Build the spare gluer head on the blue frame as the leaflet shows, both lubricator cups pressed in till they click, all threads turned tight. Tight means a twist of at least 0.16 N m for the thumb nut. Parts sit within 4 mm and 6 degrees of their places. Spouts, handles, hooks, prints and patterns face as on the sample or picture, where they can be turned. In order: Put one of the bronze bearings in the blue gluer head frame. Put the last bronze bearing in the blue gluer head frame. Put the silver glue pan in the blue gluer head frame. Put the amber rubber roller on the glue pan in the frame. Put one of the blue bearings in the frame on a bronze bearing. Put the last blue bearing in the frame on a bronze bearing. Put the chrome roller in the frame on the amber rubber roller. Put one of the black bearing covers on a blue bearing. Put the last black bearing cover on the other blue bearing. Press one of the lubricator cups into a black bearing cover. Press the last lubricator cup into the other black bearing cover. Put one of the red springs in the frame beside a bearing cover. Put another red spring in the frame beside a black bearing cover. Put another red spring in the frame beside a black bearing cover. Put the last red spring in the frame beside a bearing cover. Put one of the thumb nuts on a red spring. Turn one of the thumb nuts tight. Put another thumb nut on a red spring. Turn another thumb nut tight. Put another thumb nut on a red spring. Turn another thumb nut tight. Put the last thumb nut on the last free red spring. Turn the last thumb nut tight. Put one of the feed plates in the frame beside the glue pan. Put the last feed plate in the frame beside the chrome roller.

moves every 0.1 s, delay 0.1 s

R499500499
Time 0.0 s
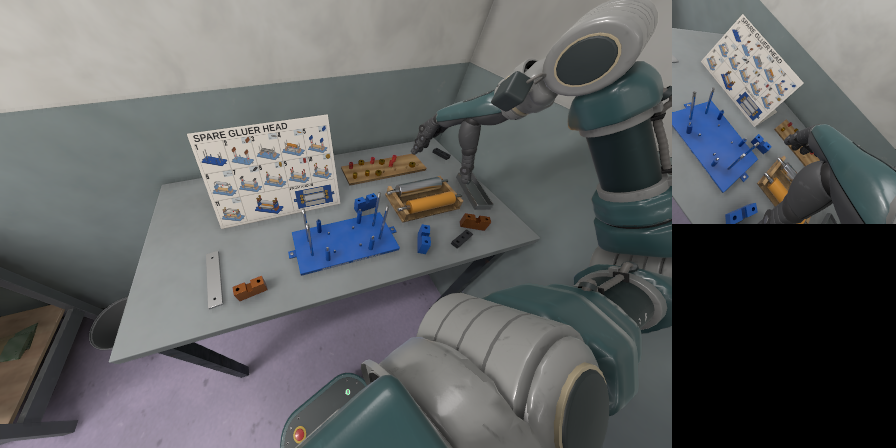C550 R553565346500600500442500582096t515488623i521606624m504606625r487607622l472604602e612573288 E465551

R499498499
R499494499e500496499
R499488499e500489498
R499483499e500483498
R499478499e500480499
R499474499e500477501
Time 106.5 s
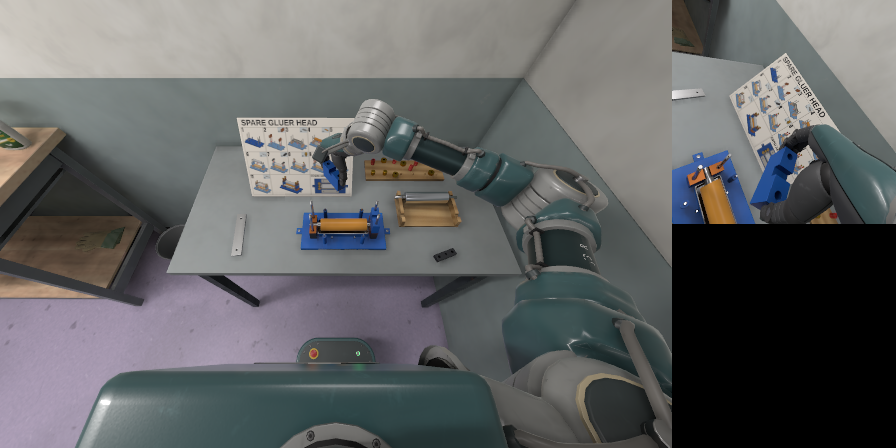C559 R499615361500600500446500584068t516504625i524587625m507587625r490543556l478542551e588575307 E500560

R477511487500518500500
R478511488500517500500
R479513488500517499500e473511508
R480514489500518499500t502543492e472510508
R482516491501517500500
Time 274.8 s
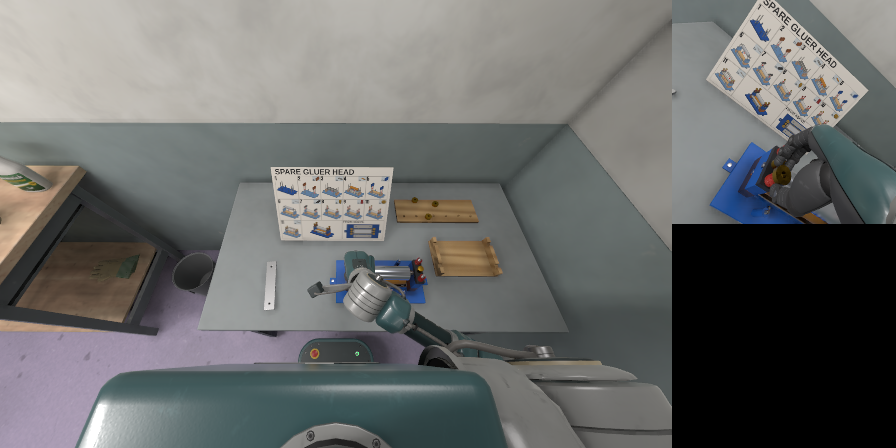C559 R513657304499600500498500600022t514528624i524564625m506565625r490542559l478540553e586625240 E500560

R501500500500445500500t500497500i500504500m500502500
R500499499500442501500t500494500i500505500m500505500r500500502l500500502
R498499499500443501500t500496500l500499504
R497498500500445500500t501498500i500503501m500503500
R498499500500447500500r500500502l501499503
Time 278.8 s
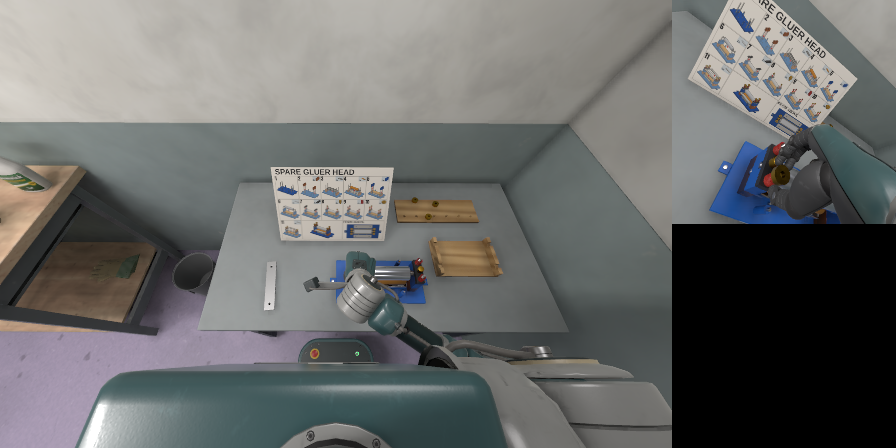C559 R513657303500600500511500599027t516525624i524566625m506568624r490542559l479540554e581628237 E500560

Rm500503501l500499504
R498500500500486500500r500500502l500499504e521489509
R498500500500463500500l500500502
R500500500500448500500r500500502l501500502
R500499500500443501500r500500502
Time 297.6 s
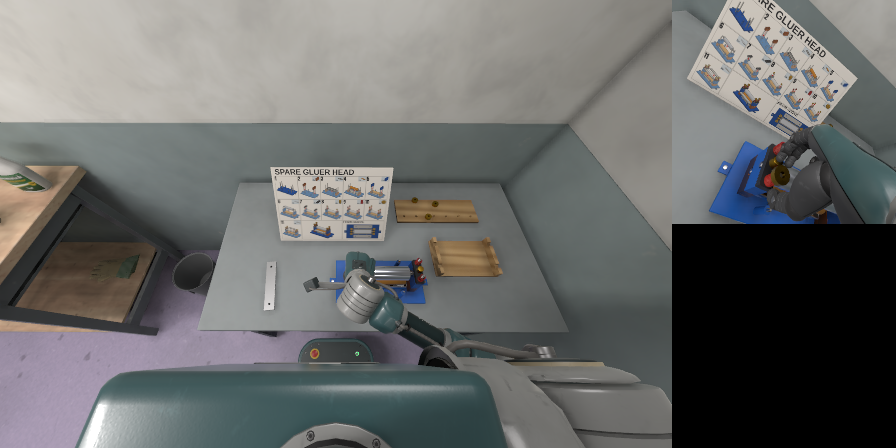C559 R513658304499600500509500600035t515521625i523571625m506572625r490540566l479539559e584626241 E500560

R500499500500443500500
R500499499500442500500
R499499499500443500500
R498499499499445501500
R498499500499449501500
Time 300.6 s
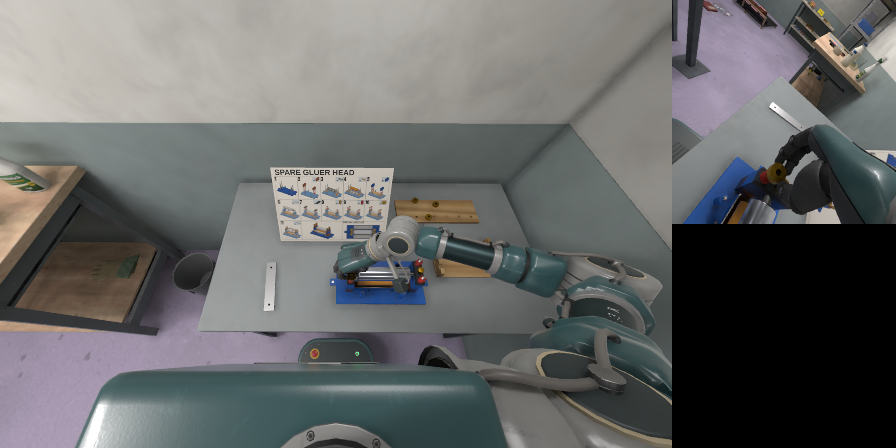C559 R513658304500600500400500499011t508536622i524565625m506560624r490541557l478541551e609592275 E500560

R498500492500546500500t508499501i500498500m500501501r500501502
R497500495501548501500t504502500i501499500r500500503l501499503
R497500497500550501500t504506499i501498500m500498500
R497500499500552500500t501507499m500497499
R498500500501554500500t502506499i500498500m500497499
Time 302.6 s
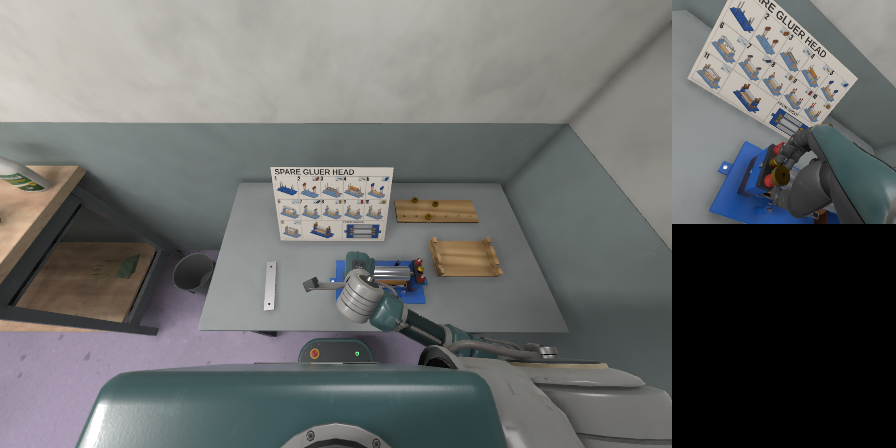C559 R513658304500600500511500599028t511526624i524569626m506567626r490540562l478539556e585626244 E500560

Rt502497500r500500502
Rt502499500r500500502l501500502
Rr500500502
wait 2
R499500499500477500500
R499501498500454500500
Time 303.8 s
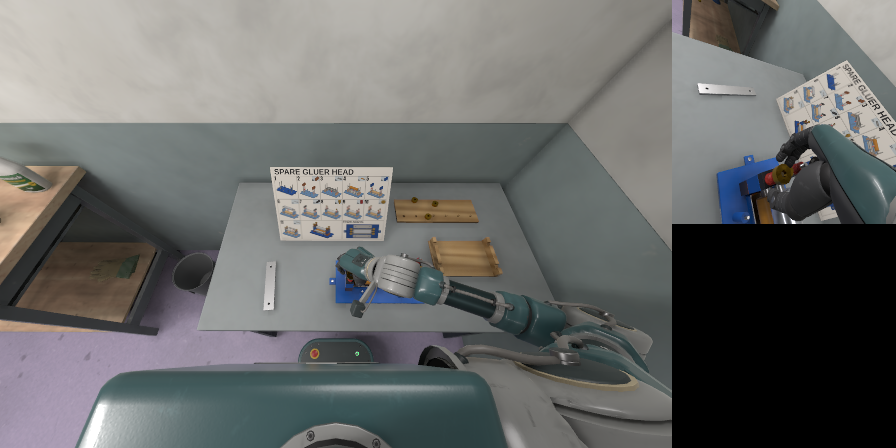C559 R513659303501600500422501562035t515522624i524572626m507572625r490540566l479539559e607604258 E500560

R499498501500452501500
R500499500499454501500t500505500i500494500m500495500
R499499499499453501500t500511500i500488500m500490500
R498499499499456501500t500505499i500497499m500498499
R498499499500471501500t501515496i499493498m499494498r500500498l500500499
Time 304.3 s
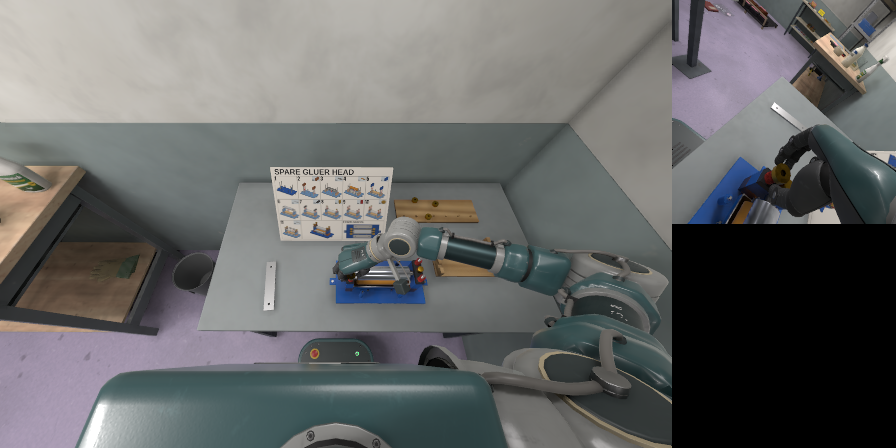C559 R514658303500600500402501483021t515529625i524565626m507565625r490540566l479539559e609590277 E500560

R499499498500488500500t503525490i498488495m499489495r500500497l500500497
Rt504532486i498483494m499485494r500500497l501500497
R499499497499501500500m500489495r500500497
R499499497499508500500t504530487i498482494m500488495r500500497l501501498
R498499496500515500500i497482494l500500498
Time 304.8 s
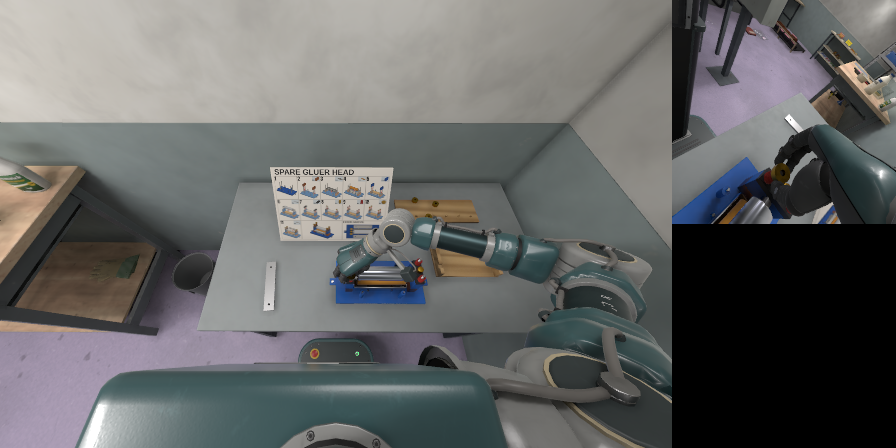C559 R514658303500600500406500467016t515532623i524564625m506562623r490540562l479539556e606590281 E500560

R498499496500518500500r500500497l500500498
R498499496500519500500t506531487l500500498
R498499497500520500500t508531486i497484494r500501497l500501498
R498499497500520500500
R498499498500519500500
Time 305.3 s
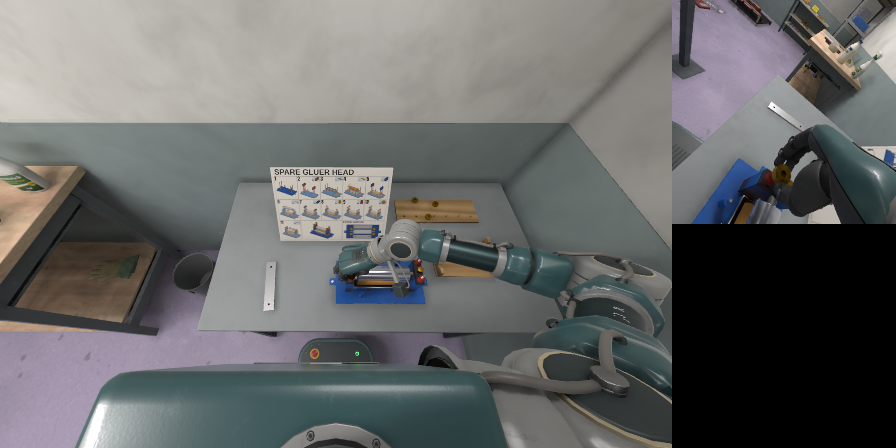C559 R514658303500600500400500502015t508532623i524562625m506563624r490541557l479540552e610590274 E500560

R498499498500519500500t513531487m499485494r499501499l500501499
R498499498500520500500
R498499498500520500500t517531486m499485493r500501499l500501499
R498499498500520500500
R498499498500520500500
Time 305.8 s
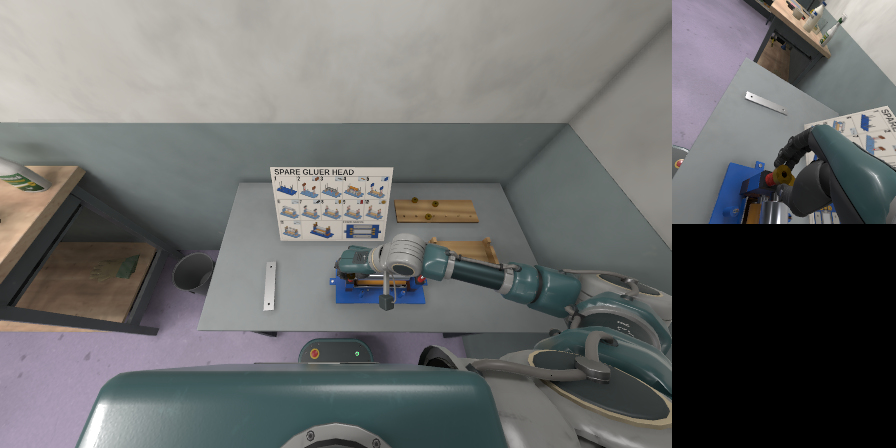C559 R513658302500600500405500531015t506533623i523561624m506564624r490542556l478542551e611593269 E500560

R498499498500520500500t519531486i498487495m499484493r500501499
R497499498500520500500
R497499498500520500500t521531486
R496499497500520500500t521531486i496485494m501487494
R496499496500520500500
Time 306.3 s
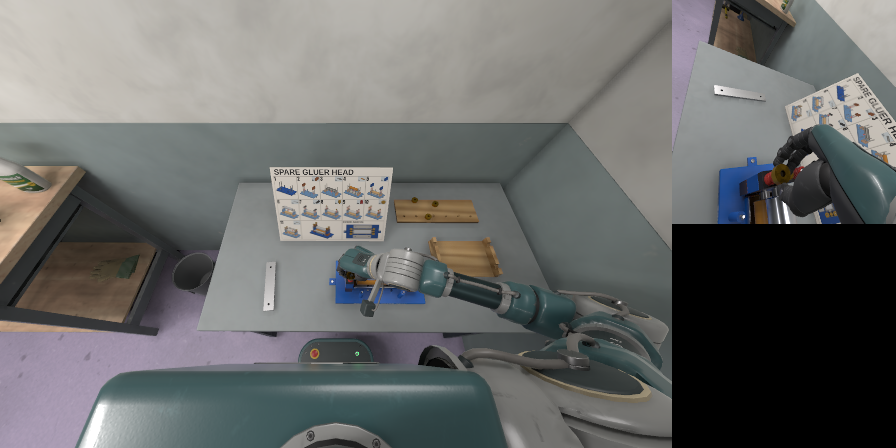C559 R513658303500600500421500561012t506534622i525562625m504560624r490543555l478542551e610599261 E500560

R496498496500521500500t523531485i496484493
R496499496500521500500
R493499494500519500500
R492498493500512500500t511530487i496481494m500491496
hold
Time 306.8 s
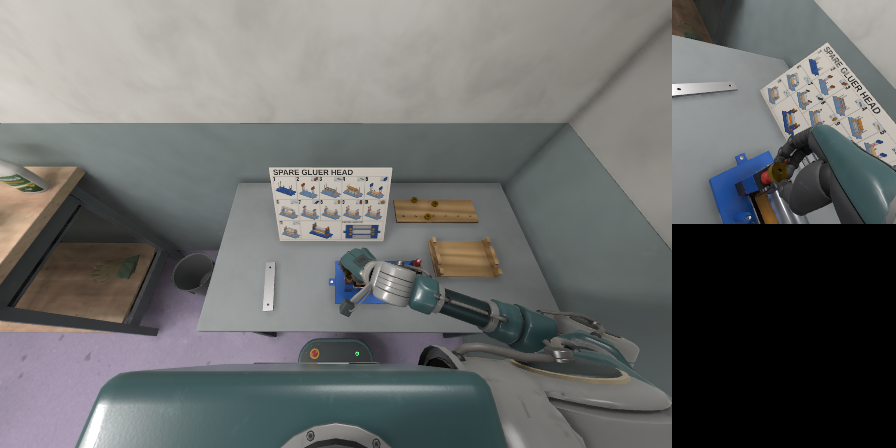C559 R513659303501600501445500584006t507537621i525563625m506554621r490543555l478542551e604607254 E500560

hold
R492498493499500501500t513520492i497482494m499493498
R494498494t513515495i497484495m500495499
R498499497t513507499i498491497m500501500r500499502l500499501
R503499499t511491503i499502499m501511502r500498506l500499503
R503499500t510480504i500509500m500518503r500497507l501498507e508490503
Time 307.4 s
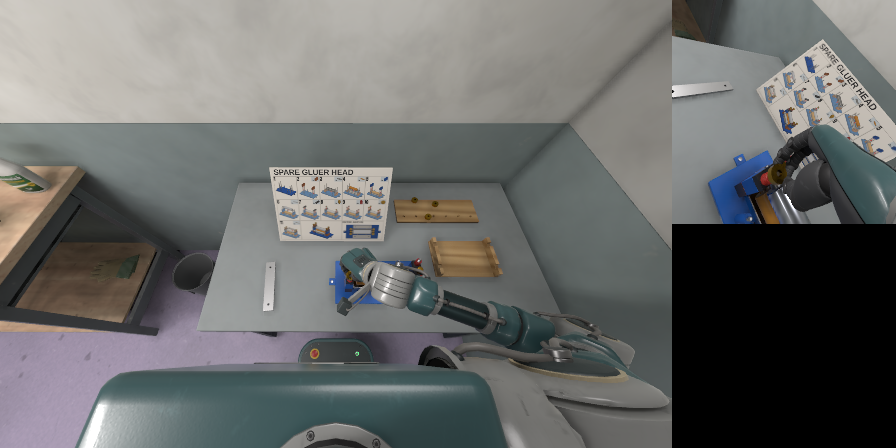C559 R514658304500600500447500585002t504542620i525563626m506555622r490542557l478541552e605607253 E500560

Rt510478504i500509500m500517503r500499507l501499504
Rt509482502i499508500m500509501
Rt503494500i499503499r500500502l500500502
R496500497t499500500i499500500r500500502
R492500495t498502500i500499500
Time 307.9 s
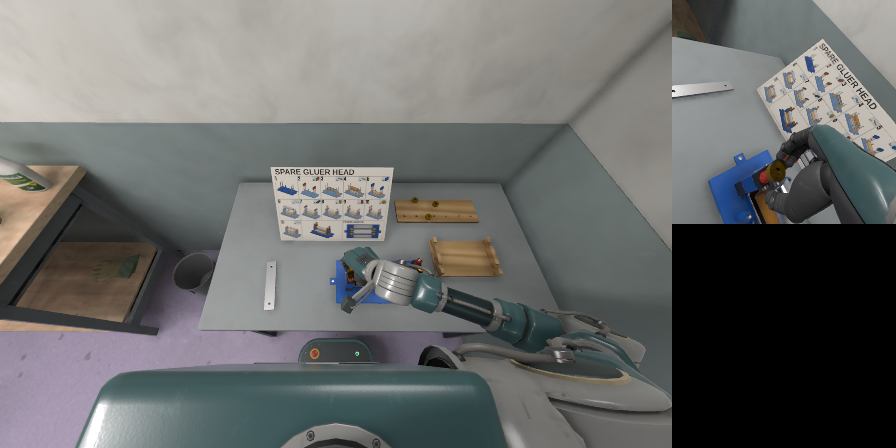C559 R515658304500600500447500585039t517519624i524573625m506573625r490540565l479540557e606606255 E500560

R492500495l500500501
hold
hold
hold
R500500499500481500500t500503500i500499500m500499500
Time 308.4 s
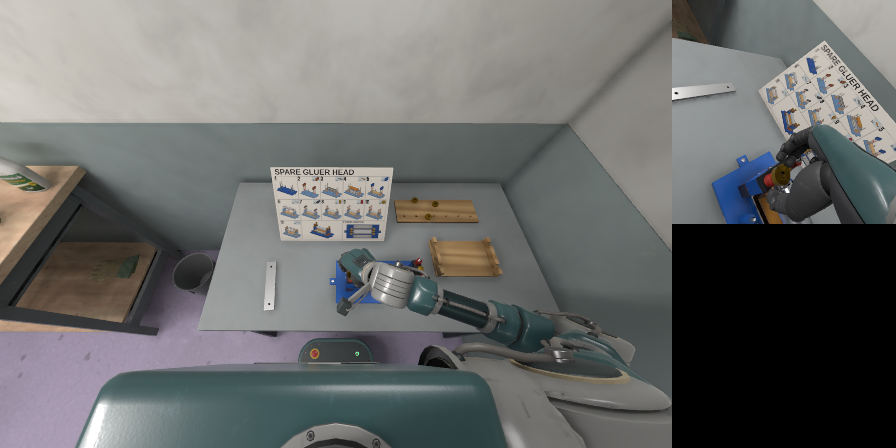C559 R513658303500600500447500585037t515521624i524573625m506573625r490540566l478540559e605608255 E500560

R499500498500462500500t501510498i499495499m500495499r500500498l501500499
R501499500500453500500t500505499i500497499m500497499r500500499l501499500
R500499501500452500500t500498500i500501500m500501500r499500500l500499501
R499499502500453501500r500500501l500500501
R498499501500454501500t500499501i500500501m500499501
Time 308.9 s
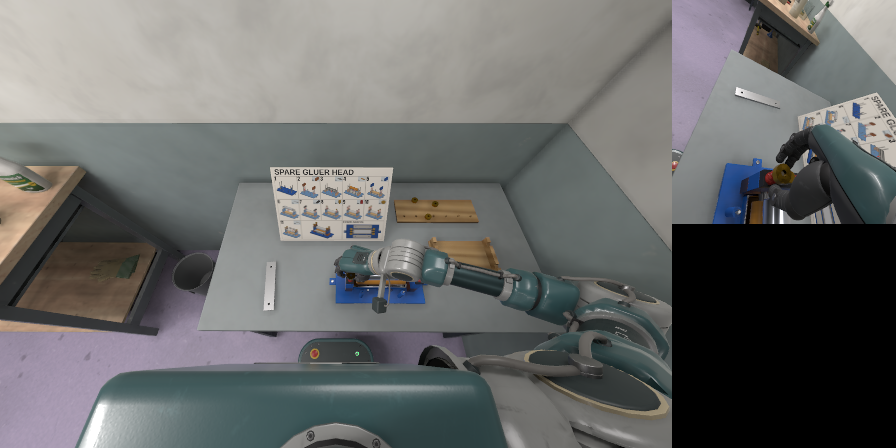C559 R513659303501600500405501532031t515525624i524571625m506571625r490540566l479539559e611595266 E500560

R498498500500454500500t500507500i500493500m500492500
R499498499500455500500t500508500i500491500m500491500
R499498498499470501500t500508498i500496499m500497498r500500499l500500499
R499499498499487501500t501518494i499492497m500493496r500500497l500500498
R500500497t503529488i498487495m499488494l500500497
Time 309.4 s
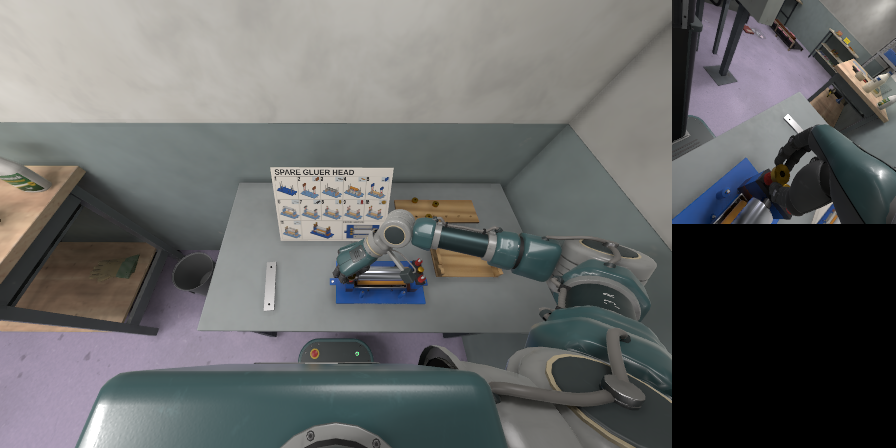C559 R514658303500600500406500466020t516530624i524564625m506565624r490540566l479539559e607588282 E500560

R499499497500501500500t502524491i498490497m500489496r500500497l501500497
R498499497500507499500t502521492m500490496r500500497
R498499497500514499500t502524491i499490497m500488496r500500497l501501498
R498499497500518500500t503528488i499488496m499487495r500500497l500501498
R498499497500519500500t505530487i498488496m499486494r499500497l500500498
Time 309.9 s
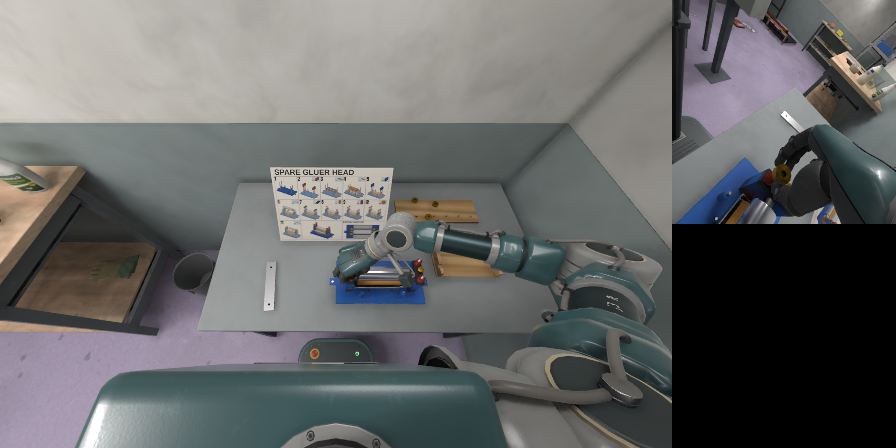C559 R514658302500600500403500477017t514532623i524562624m506564624r491540561l479540555e607588280 E500560

R498499497500520500500t506532486i497487495m500484493l500500498
R497499498500520500500r500501498l500501498
R497499498500520500500
R498499499500520500500t512532486i498488496m499483493r500501499l500501499
R498499499501519500500
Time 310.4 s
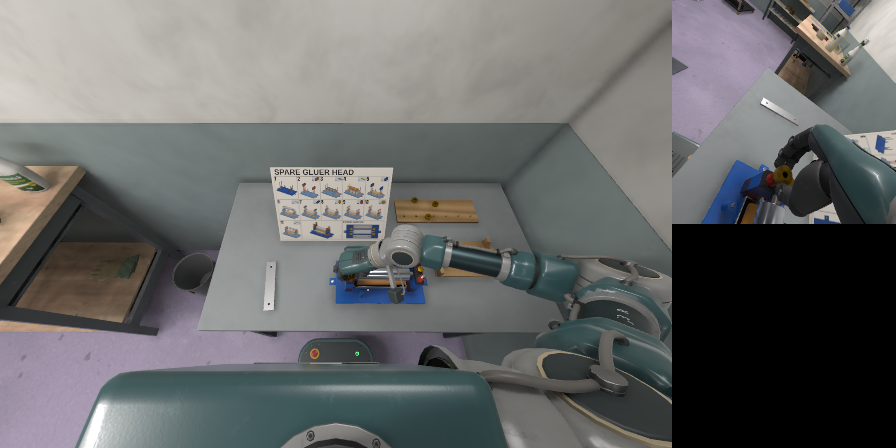C559 R513658302500600499401500511015t507533623i523560624m506565624r490541557l479541552e610589274 E500560

R498499499501519500500t516532486r499501499l500501499
R497499500500520500500
R497499500500520500500t519532486m500482492r500501499
R497499500501520500500t521532485r500502499
R497499498500520500500
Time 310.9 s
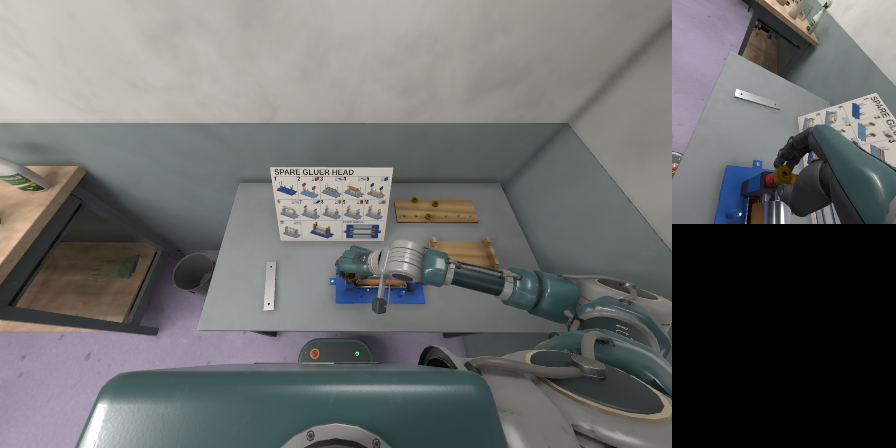C559 R513658302500600499410500543014t505533622i524560624m505564624r490542556l478542551e611594267 E500560

R497499497500520500500t522533485i497488496
R496499495500519500500i497486494m500487494
R496499495500520500500
R495499496500520500500t524532485i496484494
R495499496500520500500
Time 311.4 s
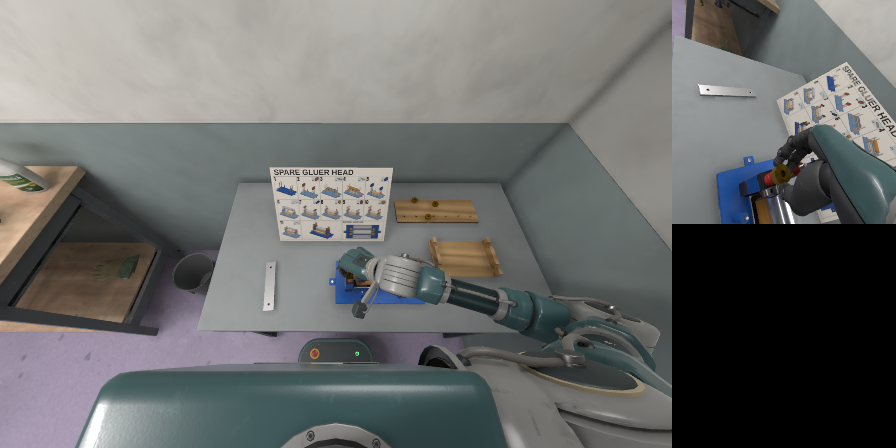C559 R513658302500600500430500571011t504535622i525561624m505561624r490543556l478542551e608601259 E500560

R495499496500519500500
R492499493499512500500t512530487i497482494m501489496e492511495
R491499493499505500500t511528488m501493498
Rt512524490i497483494m500494498
R492499492t513515495i498486496m500496499
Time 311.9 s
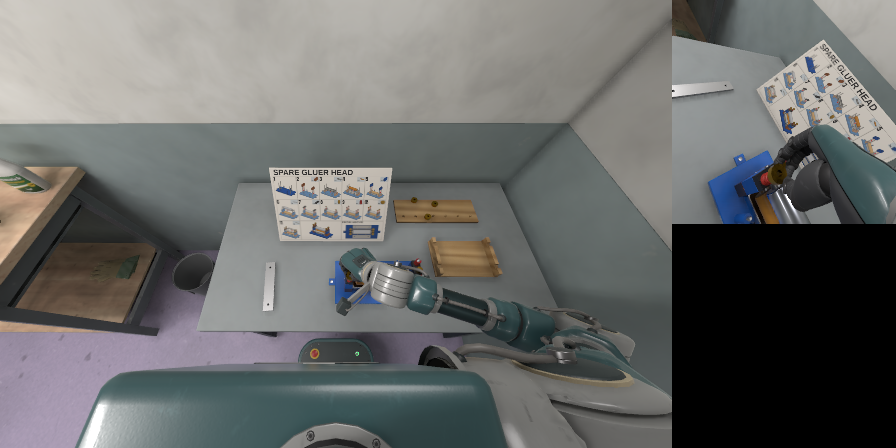C559 R513659303500600500447500585000t503543620i524562625m506553621r490543556l478542551e604607255 E500560

R493499492t513510498i498489497m500499500
R498499495t513504500i498493498m501503501r500499502l500499501
R503500499t512491503i499503499m501511502r500496504l501499502
R504500500t510481504i500509500m501518503r500498508l501498507
Rt510479503i500509499m500515502r500499505l500498504
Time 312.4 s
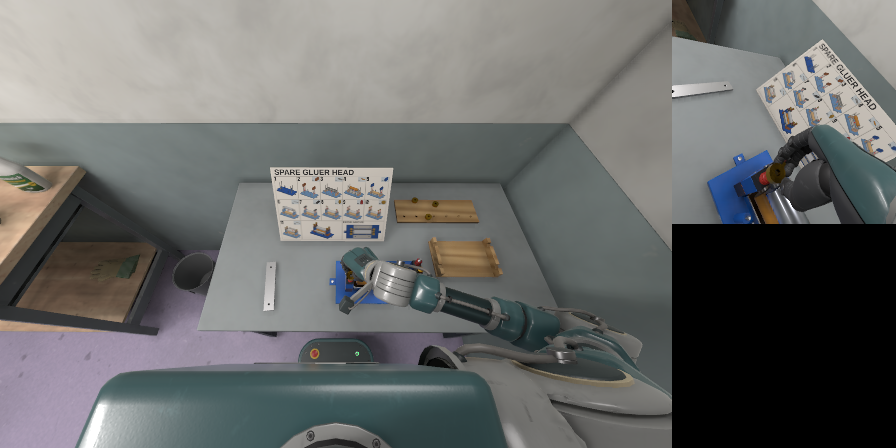C559 R515658304500600500447500585017t509534623i524566625m507564624r490540560l479540554e607605256 E500560

Rt508483501i499507500r500500503l500499502
Rt502494500i499503500m500503500r500500502l500500502
R496500498r500500502
R492500495t499502500r500500502
R492500494r500500502l500500501
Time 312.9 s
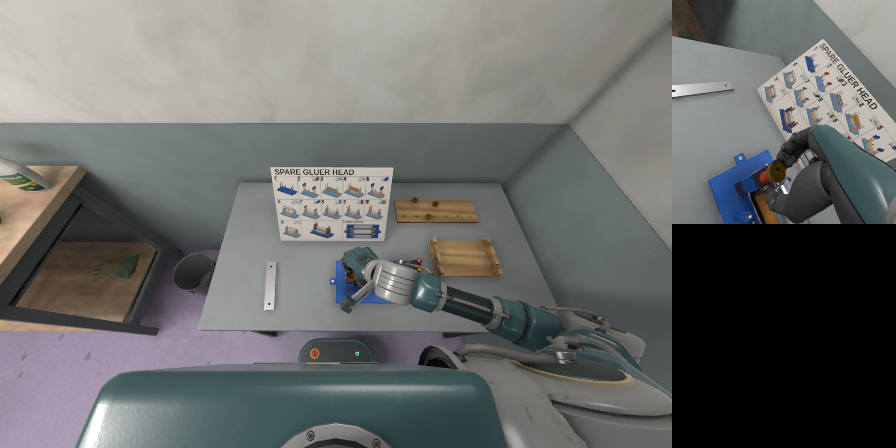C559 R514658304500600500447500585038t516520624i523573625m506573625r490540565l478540558e606606256 E500560

Rr500500501
Rl501500501
hold
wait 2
R499500499500481500500t500503500i500499500m500499500
R499500499500462500500t500513498i500494499m500494499r500500498l500500499
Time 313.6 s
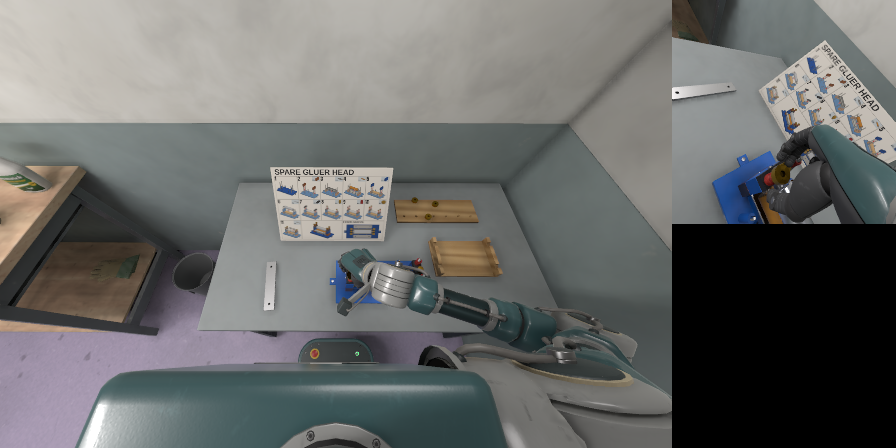C559 R513658303500600499447500585037t515521624i523573625m506573625r490540566l479540559e605607256 E500560

R500499501501453500500t500505499i500497499m500497499r500500499l500499500
R500499501500453501500t500497500i500501500m500501500r500500501
R499499501500454501500m500503501r500500501
R499498501500454501500t500498501i500500501m500499501
R499499500500454500500t500507501i500493501m500492501
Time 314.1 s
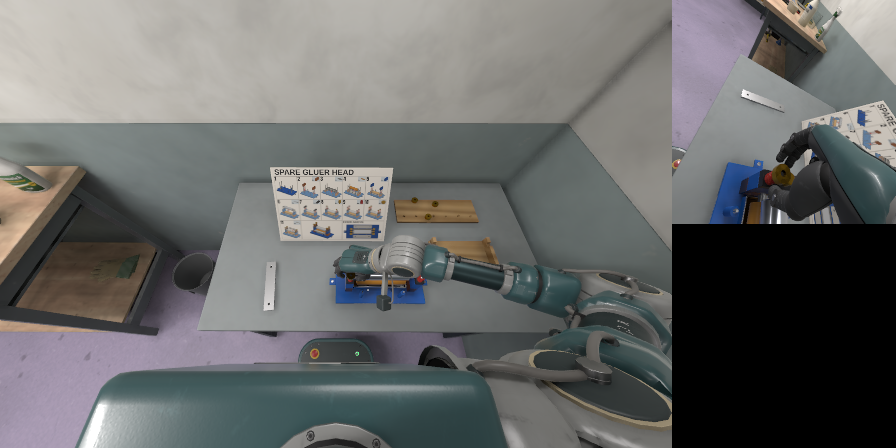C559 R513659303500600500403500525032t515524624i523571625m506571625r490540566l479539559e611591271 E500560

R499499500500455500500t500510500i500489500m500489500
R498499498499469501500t500507499i500496499m500496499
R499499497499487500500t501517495i499492497m499492496r500500497l500501498
R500499496t502529488i498487495m499487493l501500497
R500499496500501500500t503532486i498486495m499485493r500500497l501500497
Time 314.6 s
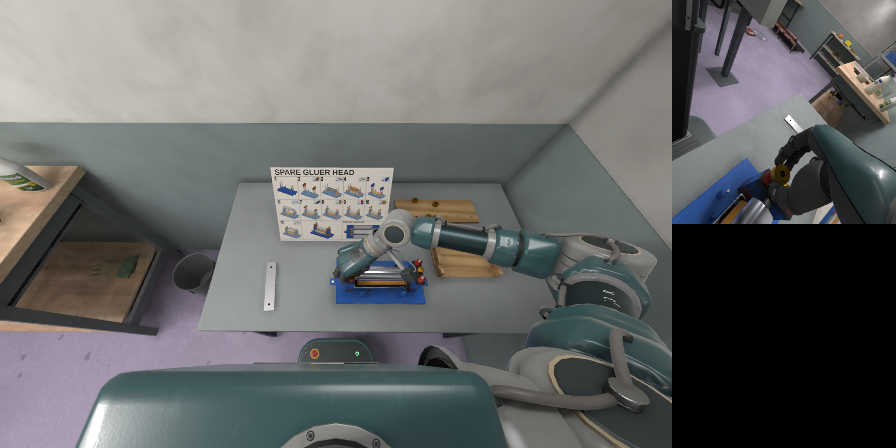C559 R514658303500600500406500466019t516530624i524564625m506564625r490540565l479539559e607587283 E500560

R499499496500507500500t503532485i498485495m500483492r500500497l501501498
R498498496500514500500t503531486r500500497l500500498
R498498495500518500500r500500497l500500498
R498499496500519500500r500500497l500500498
R498499496500519500500
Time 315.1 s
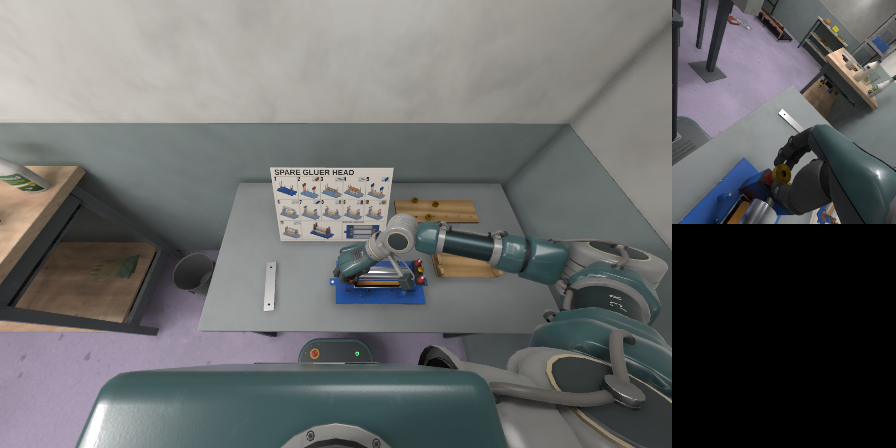C559 R514658302500600500401500485016t513532624i524562624m506564625r490540560l479539554e609587278 E500560

R498498496500519500500t508532486i497488496m499482492r500501498l500501498
R497498497500520500500
R497499497500520500500t512532486
R497499498500520501500m499481491r499501499l500501499
R497499499500520500500t516532485
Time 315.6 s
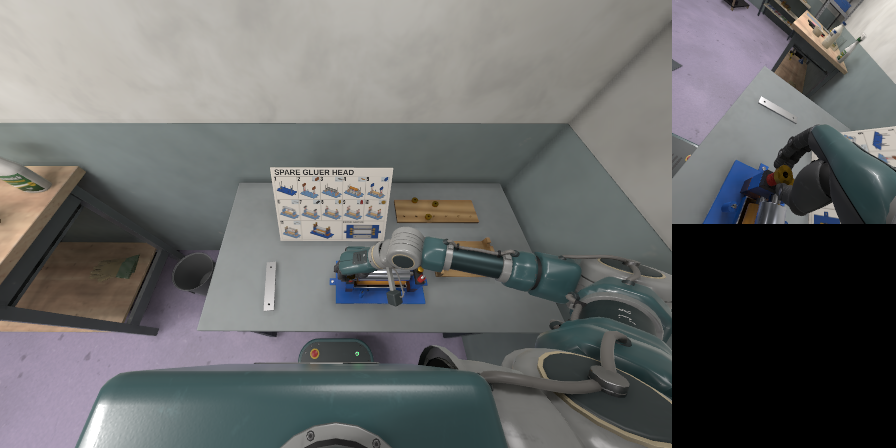C559 R514659302500600500401500515015t507533623i524560624m506565625r490541557l479540552e611589273 E500560

R497499499500520500500
R497499499501520500500t520532485r500501499
R497499499501520500500
R497498498500520500500t523532485i498489496m498480491r500502499
R496498497500520500500e497512489
